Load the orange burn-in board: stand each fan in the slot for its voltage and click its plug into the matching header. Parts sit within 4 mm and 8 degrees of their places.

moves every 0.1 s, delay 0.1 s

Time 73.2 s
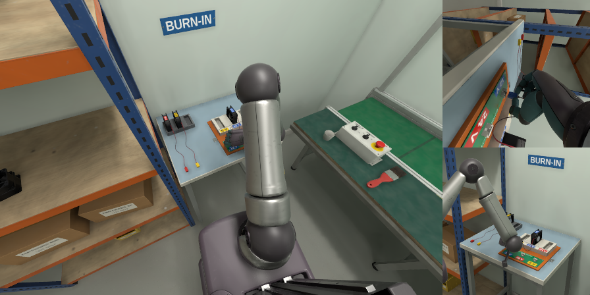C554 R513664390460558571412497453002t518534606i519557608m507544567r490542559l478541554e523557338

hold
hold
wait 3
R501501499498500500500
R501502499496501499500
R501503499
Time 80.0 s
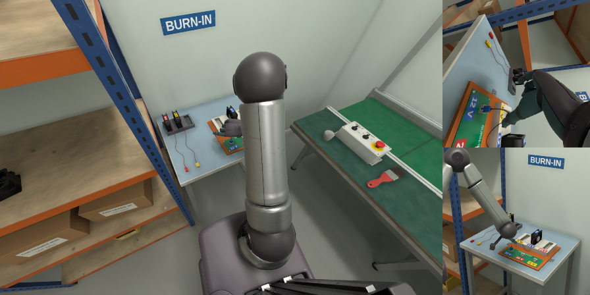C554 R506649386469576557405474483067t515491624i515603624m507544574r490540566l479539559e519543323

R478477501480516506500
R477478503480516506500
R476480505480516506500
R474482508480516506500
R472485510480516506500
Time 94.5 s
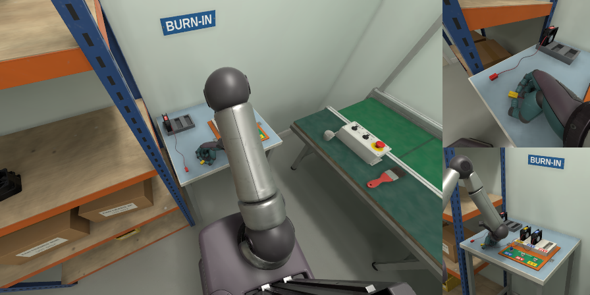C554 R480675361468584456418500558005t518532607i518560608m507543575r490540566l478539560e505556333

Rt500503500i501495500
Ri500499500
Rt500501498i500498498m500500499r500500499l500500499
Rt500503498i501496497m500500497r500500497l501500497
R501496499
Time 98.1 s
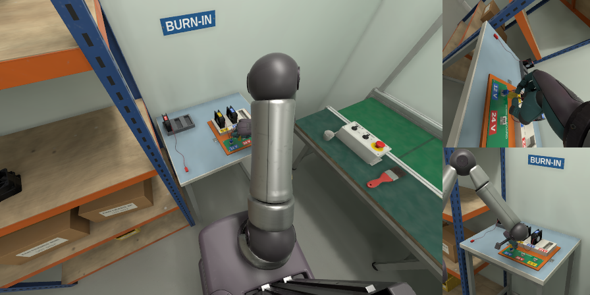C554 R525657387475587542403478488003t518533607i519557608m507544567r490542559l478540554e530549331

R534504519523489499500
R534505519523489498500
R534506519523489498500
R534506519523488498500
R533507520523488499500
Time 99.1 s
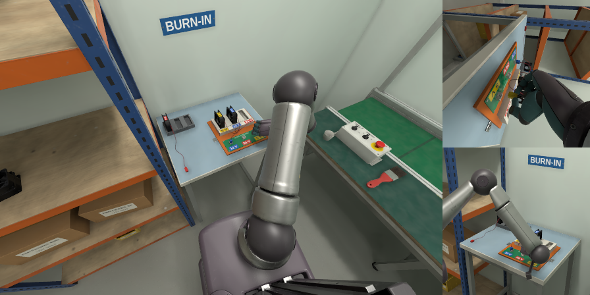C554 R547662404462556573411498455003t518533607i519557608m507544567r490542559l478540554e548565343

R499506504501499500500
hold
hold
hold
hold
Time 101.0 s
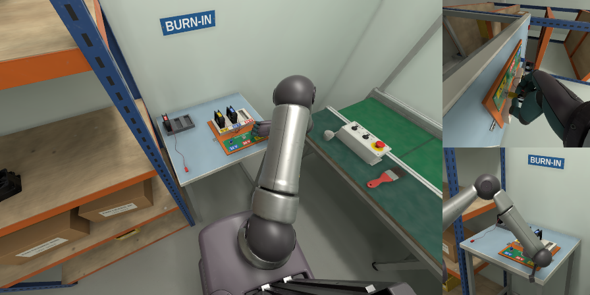C554 R546665405461555573411496455003t518533607i519557608m507544567r490542559l478540554e548568345

R500503499500500501500
R500503499499500502500
Rt501502499m500500499r500500499
R500502499499501502500t502503498i501495497l501501499
R500502499499501502500t502504498m500500498r500501498
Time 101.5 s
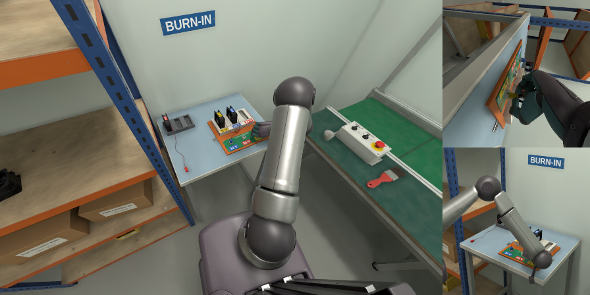C554 R546666405460555573411495455003t517533606i519557608m507544566r490542559l478540554e549569345

Ri501494497m500500498r500501498l500501498
R500502500500501501500t502505498i501493497m500501498r500501498
Rt502506497i501493496
Rm500500499
Rr500500499
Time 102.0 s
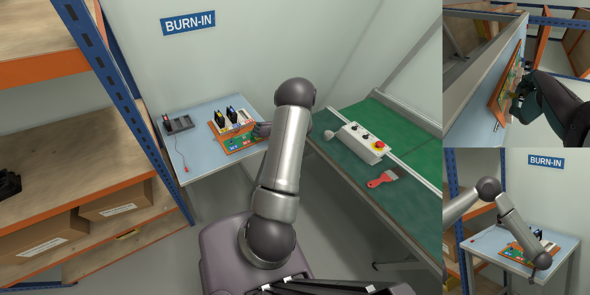C554 R547666405460555573411493456003t518534606i519557608m507545564r490543557l478542551e550569345

R499501499
hold
Rt502508496i502490495
Rt503516491i504483490m500500501r500500501l501500501
Rt504524485i506477483
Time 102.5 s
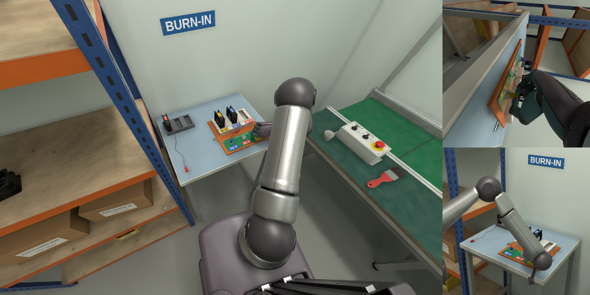C554 R547666405460555573410493456003t518534606i519557608m507545563r490543556l478542551e550569345

R500503499499501501500t504525484
R500504499499502502500t504526483i506476482m500500499r500500499l500500499
R500506499498502502500
R500508499498502503500r500501499
R500509498
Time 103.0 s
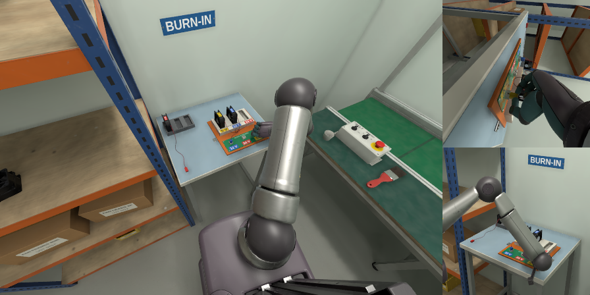C554 R547666405460555573410491457002t518534607i518557608m507545563r490542556l478542551e550570346

R501510498499502503500
R501509498499502503500
R502509498499501503500
R501510498
R501509497499499501500i506475480
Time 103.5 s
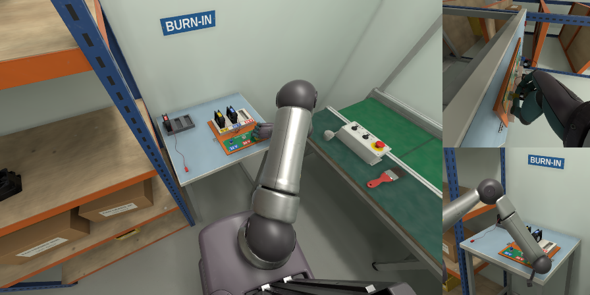C554 R547668405459554573410487459002t515535606i518558609m507545563r490543556l478542551e552572346

R501509498
R500508499
R499505499500499498500
R499502500501500497500
R498501500501500496500
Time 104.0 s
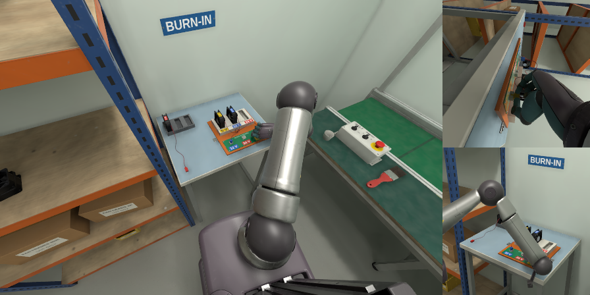C554 R547669406458554573410487458002t515535606i518558609m507545563r490543556l478542551e552572347

R498501501
hold
hold
hold
R499499500501499499500
R499498500501498498500t506525483
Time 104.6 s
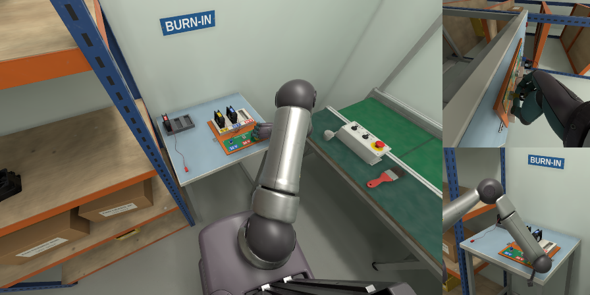C554 R547668406460555573410490458002t515535606i519558609m507545563r490543556l478542551e551571346

hold
R498498500501499498500
hold
hold
hold
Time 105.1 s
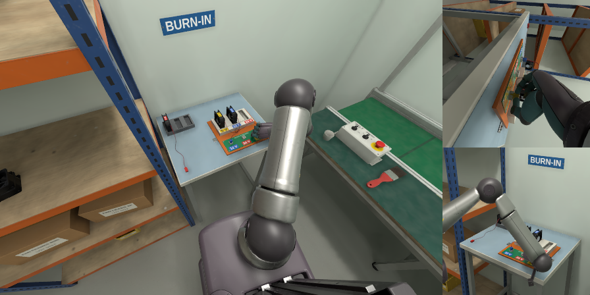C554 R547668405460556573410492457002t516535606i519558609m507545563r490543556l478542551e550570346

R499499500t504520488i504480486
R499499499t501507496i501492496
Rt500499500i500501500
Rt500497500i500503500
Rt500494502i500506500
Rt500484500i498518498m500499505r500498503l500498504
R500498499t499479507i497525508m500498507r500499503l500499503
R500495498t499478514i497530516m499499508r500498506l501498506
R501487496t499474516i499527514m499500506r500499503
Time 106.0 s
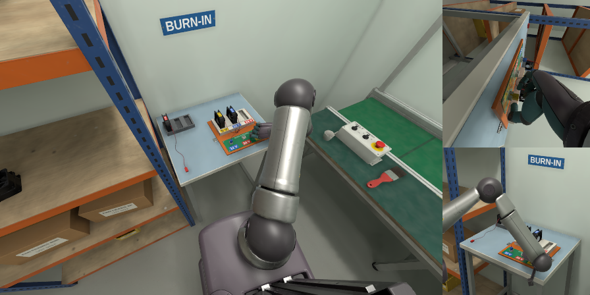C554 R547668405460555573410492457026t515519609i517576611m507543567r490542559l478540554e550570346

R500479493499501500500t501481509m500501504l500500503
R492471489496503501500t500488501i500505500r500500502l500500502
R481466486492506503500m500500501
R467466484487510504500t500498500r500500502
R456469483483513505500r500500502l501500501
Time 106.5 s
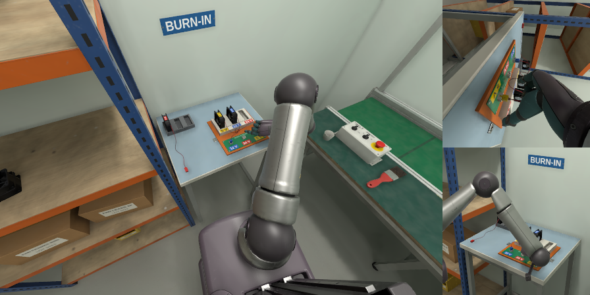C554 R544659402462558572409489460065t515492624i515599626m506544574r490541564l478539559e545560340

R449472482481514506500
R445474481480515506500
R444474481480515507500r500499501
R444474482479515507500i500505499
R445474482479515507500
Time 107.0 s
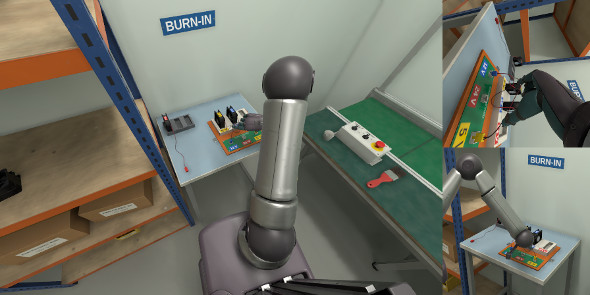C554 R525649395470573562405475483065t515491624i515598626m506543574r490540566l479539559e532546328

R445475484479516506500
R445478486480516506500
R445480490480516506500
R446483494480515506500
R446486498479515507500
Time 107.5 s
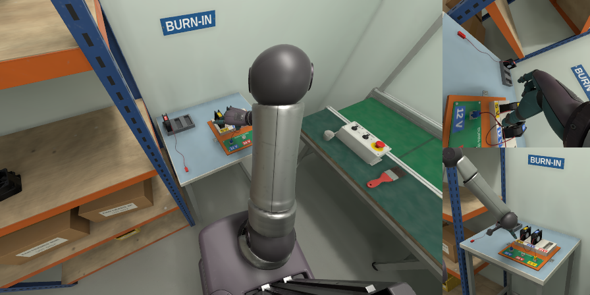C554 R506642390474584547406467509067t515491624i515603625m506543574r490540566l479539559e525538316

R447489503479516507500
R447492508479516507500
R447496512480516506500
R447499516480516506500
R447502520480516506500
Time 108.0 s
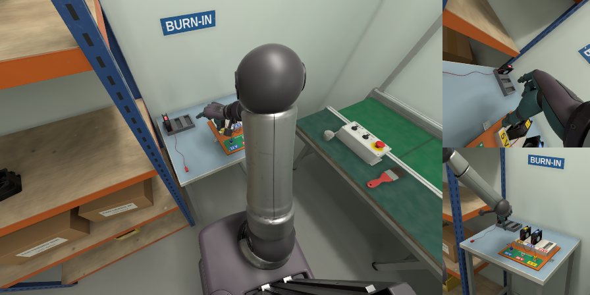C554 R483638392474593525415466540067t515491624i515603625m506543574r490540566l479539559e517536311

R448503523480516507500
R448504524480516507500
R448505525480516507500
R448506525480516506500
R448506526480516506500
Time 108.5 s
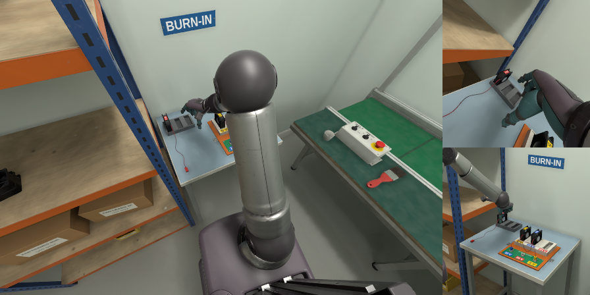C554 R463640400470595505429474565067t515491624i515603625m506543574r490540566l479539559e508542317

R448506526480516506500
R448506526480516507500
R449507525480516507500
R451507524480516506500
R458506521483514505500
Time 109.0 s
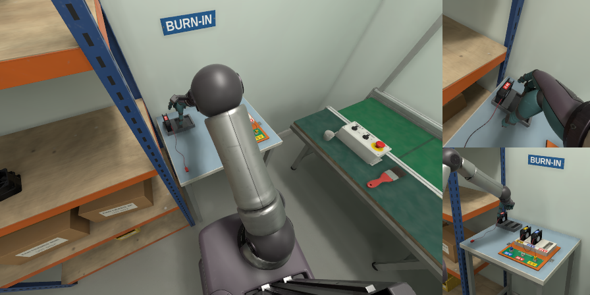C554 R444643408462592488444487582067t515491624i515603625m506543574r490540566l479539559e499550323

R466504516486511504500
R479502510
R489500505496504502500
hold
hold
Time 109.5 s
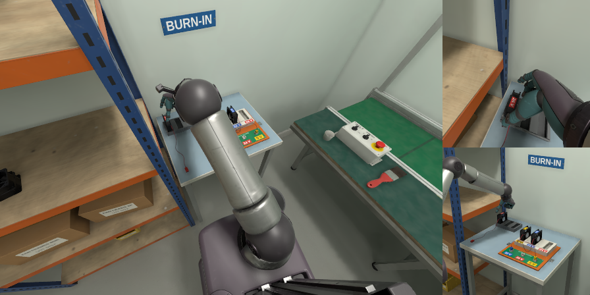C554 R431645414456587478455500590067t515491624i515603625m506543574r490540566l479539559e490559327

hold
R501499499
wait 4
R503498500
hold
hold
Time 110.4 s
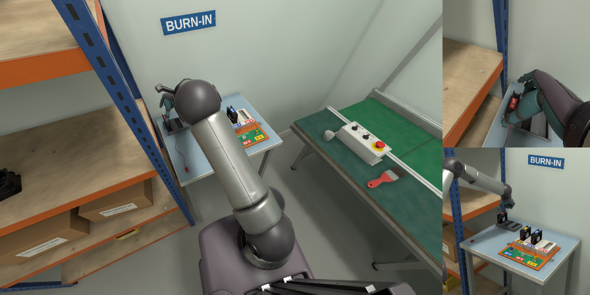C554 R431644414455587478456500590067t515491624i515603625m506543574r490540566l479539559e490559327

hold
hold
R502507499
R503515498499501501500
R503522498
R502524498
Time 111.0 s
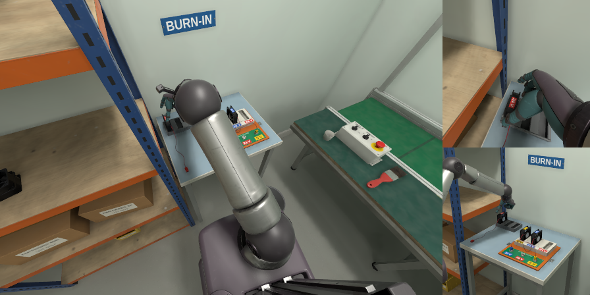C554 R432647414455587478456500590067t515491624i515603625m506543574r490540566l479539559e490560328

R502522498
R501518498
R501511499
hold
hold
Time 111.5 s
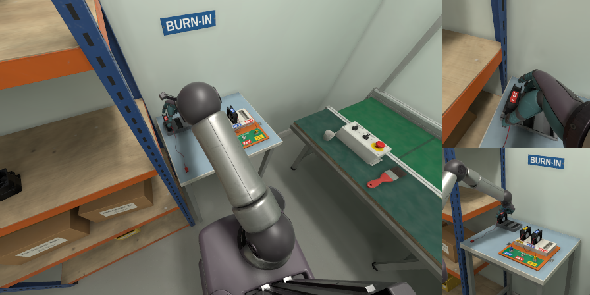C554 R432654414454586478457500590067t515491624i515603625m506543574r490540566l479539559e490563330

hold
hold
Rt500506500i500493501
hold
Rt500505500i500494500
Rt500505500i500496500
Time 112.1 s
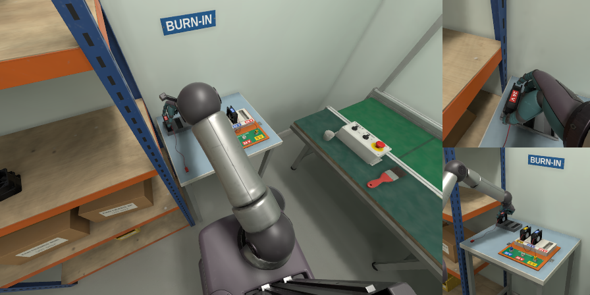C554 R432655414454586478457500590057t515497624i515595625m506543574r490540566l479539559e490563330

Rt500506500i500496500
Ri500495499
Ri500498500
Rt500506501i500494501r500500499l500500499
Rt500512501i500489502m500500497r500500497l500500497
Rt501515501i501484501
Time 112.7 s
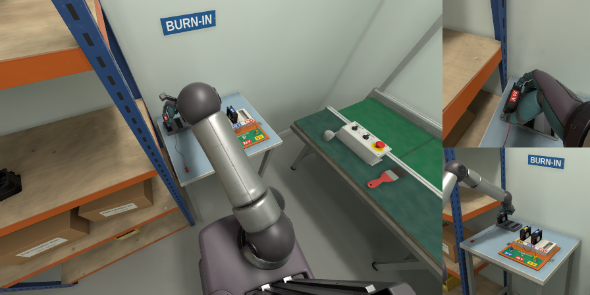C554 R432655414454586478457500590052t515501624i515593625m506543574r490540565l479539559e490563330

R501493499m500500497r500500497l501500497
R501484499t501515500m500500497r500500497
R503472500m500500497r500500497l501501498
R507464500m500500497r500500497l500500498
R519463500
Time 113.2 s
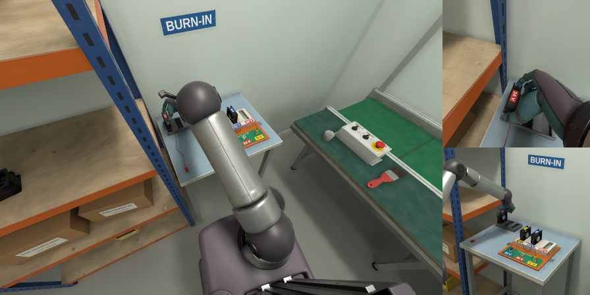C554 R432648414454586478457500590051t515502624i515592626m506544568r491540560l479540554e490560328

R537468500t500515500m500500497r500501497l500500498
R554475502
R565480502m500500497l500501498
R570483503e532483501
R571484502m500501498r499501499l500501499e533485501
